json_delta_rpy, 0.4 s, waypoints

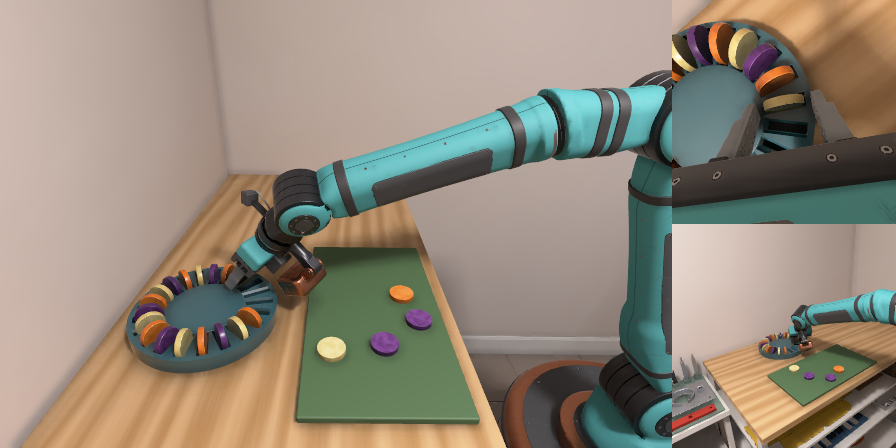R 897 -93 44, 52 -32 -79, -52 -86 0, 57. Base. Camera 757 516 455, -5 -89 -45, -100 5 1

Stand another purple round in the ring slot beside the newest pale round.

{"arm": {"position": {"x": -14.1, "y": 10.1, "z": 30.4}, "rotation": {"roll": 2.8, "pitch": 4.5, "yaw": -0.7}}, "base": {"forward": 0.0, "left": 0.3, "turn_left": 0.0}}
